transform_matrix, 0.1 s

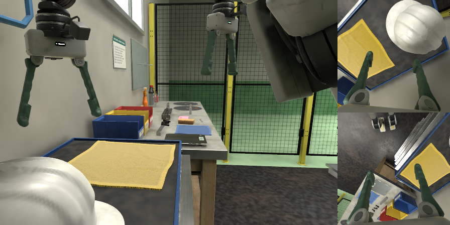R 429 64 1245, 0 0 -100, 0 100 0, 124. L 497 507 1152, 0 0 -100, 0 100 0, 124. Camera 29 622 1238, 74 -64 -18, -65 -76 0
right matrix: -1.000 0.000 0.001 0.429 0.000 1.000 0.000 0.064 -0.001 0.000 -1.000 1.245; gripper: 0.124
left matrix: -1.000 0.000 0.000 0.497 0.000 1.000 0.000 0.507 0.000 0.000 -1.000 1.152; gripper: 0.124

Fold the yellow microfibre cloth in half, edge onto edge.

stay
